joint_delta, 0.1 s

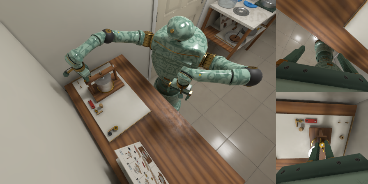R joints 132 41 -116 50 152 -126 58, 598 -439 232, -2 -5 -100, -14 -99 6, 18. L joints 147 36 -112 118 155 -98 102, 400 139 213, -1 0 -100, 1 -100 0, 110. Torso joints 249. Base. Camera 886 148 1004, -42 -26 -87, -50 87 -2

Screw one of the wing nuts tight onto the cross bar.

R495505502507491509497482 B500500500
